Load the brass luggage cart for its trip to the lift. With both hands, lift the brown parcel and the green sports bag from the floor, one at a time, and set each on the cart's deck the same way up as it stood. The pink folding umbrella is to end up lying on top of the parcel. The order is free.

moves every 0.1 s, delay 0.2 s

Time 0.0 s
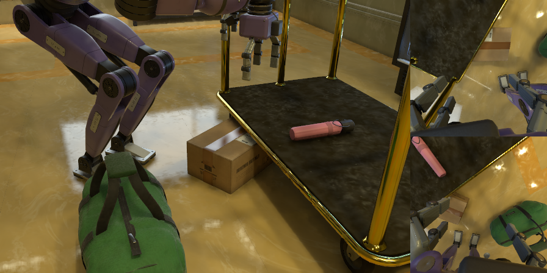C527 R536592520500600500451500413128e465531475 L527590620500600500451500413128e492538696

hold
L498503498499500502500
L494507494497499504500
L490510490494498507500
L487513487492497509500
L486515485491496511500
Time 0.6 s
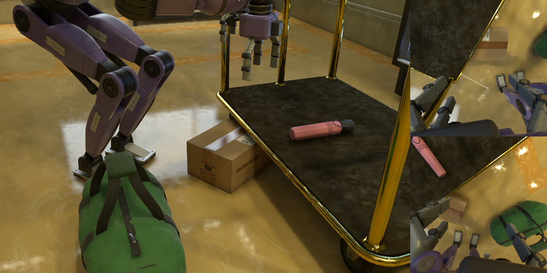C527 R536592520500600500451500413128e465531475 L524593617494600495453493412128e490540695

L486515482491495513500
L488513481492494514500
L491511480493493515500
L495510479496492515500
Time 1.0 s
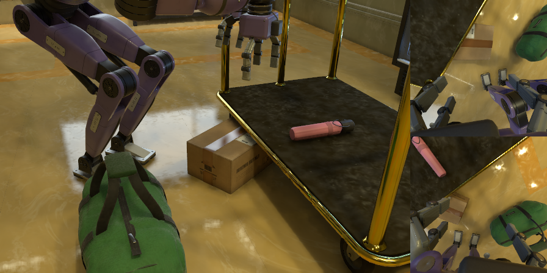C527 R536592520500600500451500413128e465531475 L518599610476595481463473411128e486547691

L500510477500492514500
L505512477505491512500
L508515478510491510500e530508472
L511519479513492508500e535504471
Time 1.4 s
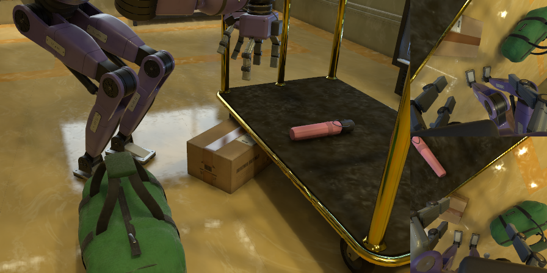C527 R536592520500600500451500413128e465531475 L518604600459588476482467408128e491554681

L513524481514494506500e532504467
L513528482515495504500e531502467
L512529484515495502500e527502466
L511528486514496501500
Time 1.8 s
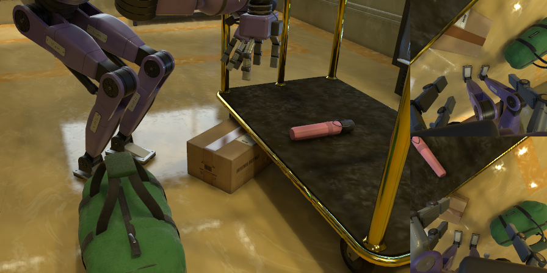C527 R536591520500600500451500413128e465531475 L523615591451587491494486401128e506556667

L508527488512497500500
L506523490510498500500
L505519493508498500500
L503512495505499499500
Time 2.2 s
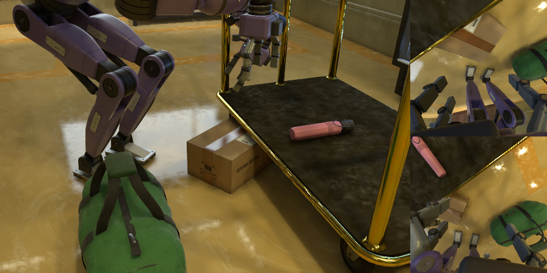C527 R536592520500600500451500413128e465531475 L527627586449586505499505400128e513558652

hold
hold
hold
R499501499500500500460
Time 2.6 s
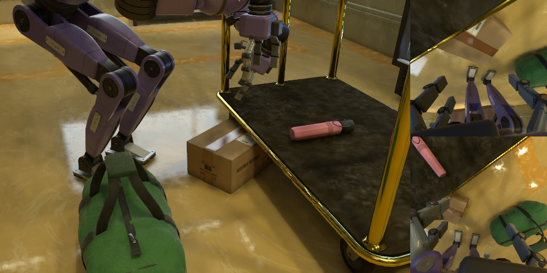C527 R536592520500600500451500413128e465531475 L528630584449586509500510400128e514559648

R496505493502499501460 L499500499
R492511487504499503460 L497501497500499500500
R486517482505498504500 L494501495500498499500
R480522479507497505460e482498487 L493500494500498499500
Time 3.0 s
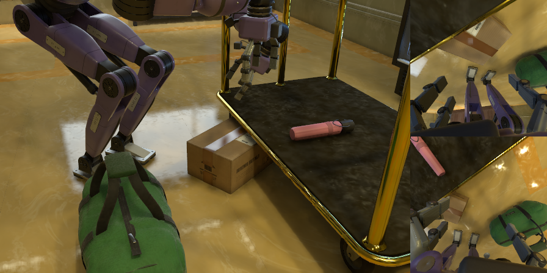C527 R535594517498600503452501412122e463531474 L527630584450586508501510400128e513559648

R474525478509497506460e481490482 L493500493500498499500
R468527480510498507460e482487482 L492500492499497499500
R464527485510498507460e483486483 L491501493499497499500
R462526490510498507460e484489486 L492501493500498499500
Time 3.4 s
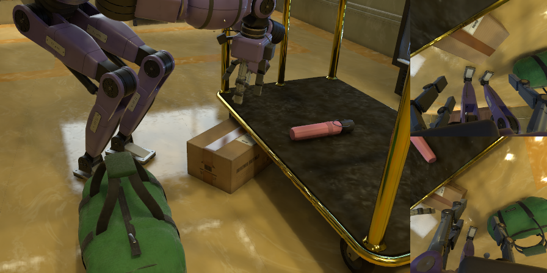C527 R524605508488598515456508411057e454528467 L524630581451587506505509401128e511561648

R463525495510499507460e487492490 L492500492500498499500
R465524499509499506500e489494493 L493500493500498499500
R469520501507500505500e493493494 L493500494500498499500
R473518502506500504500e494496496 L494500495499498499500
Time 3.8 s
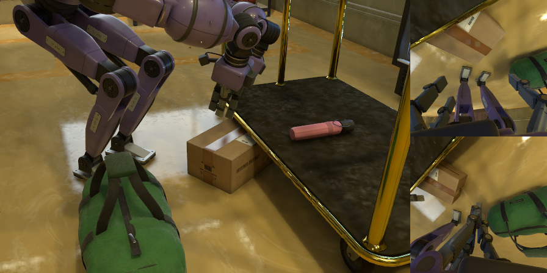C527 R507616505478593529456517412000e448524462 L520630577452588504508509401128e509562648

R479514501505500503500e495499497 L495501496
R484512502503500502500e496502499 L497501497500499500500
R492506501 L498500498
hold
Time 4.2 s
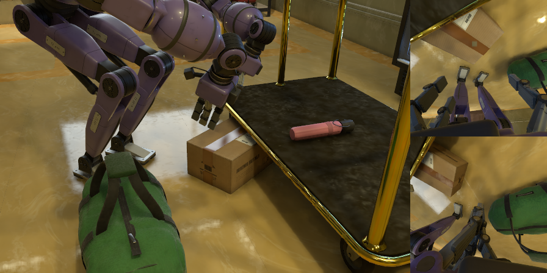C527 R498623506473590535455521413000e446523461 L518630576453588503511509401128e508563647

R500500500
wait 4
R500500500501500501500 L500501500
R500504500e501504499 L500504500e499505500
R500511500e501510497 L500510500e498513500
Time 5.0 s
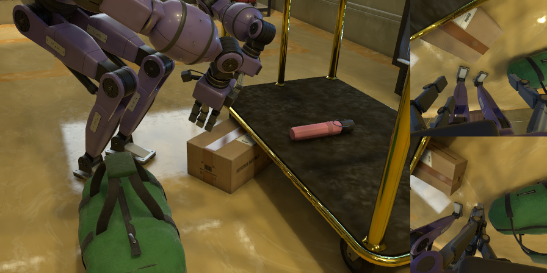C527 R497623506473590535455521413000e446524461 L518630575453588503511509401128e508563647

R499517501e503514495 L499517501e498521500
R499522501e504518494 L499522501e499525500
R499526500e503523495 L500526500e499527499
R500525499e502524496 L500525500e499526499
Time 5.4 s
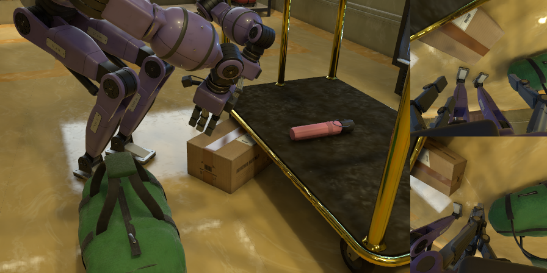C527 R497629506473589536455521413000e447530459 L518636576453588503511509401128e507572647

R501521500e502522495 L500521500e500524499
R501518500e502520495 L501519500500500500500e501523500
R500519500e501520495 L501519499e501523500
R500519500e501520495 L501519500e501522500
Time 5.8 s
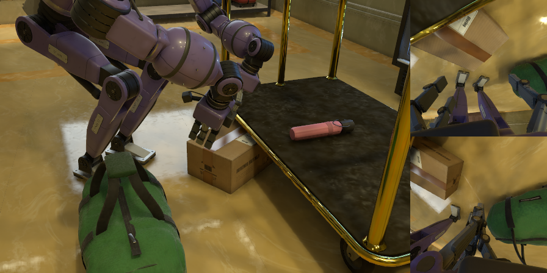C527 R497640506473589536455521413000e448540457 L518647576453588503511509401128e507583647

R501519500e502520496 L500518500e500522500
R501518499e502519496 L500518500e500521500
R500517500e502518496 L500518499e500520500
R501517500e502518497 L501519500e500519500
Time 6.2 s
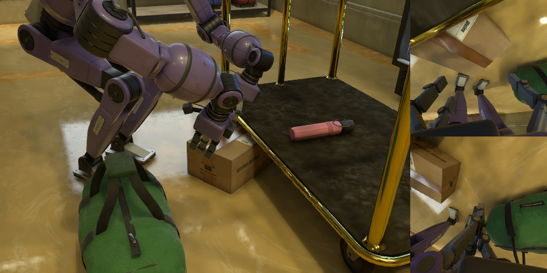C527 R497648506473589536455521413000e449549455 L518655575453588503511509401128e507592647

R501517499e502517498 L501519500e499518500
R501514498e502514498 L500518500e498517499
R502510498e502511498 L500516500e497515499
R502506499e502508498 L500512500e497513500
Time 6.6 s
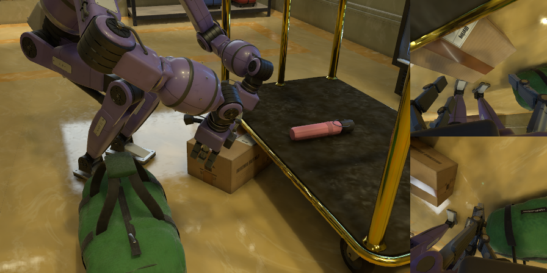C527 R497656506472589536455521413000e450556454 L518663575453588503511509401128e506600647

R501502500 L499507500e497507501
Le497502500
hold
hold
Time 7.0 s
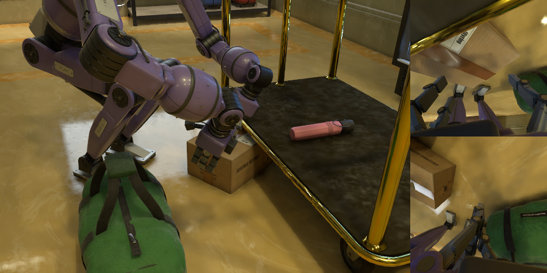C527 R498658505473589536455521413000e450558453 L518668575452588503511509401128e505604646

hold
hold
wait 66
L501510500500501501500
L502520501500502502500
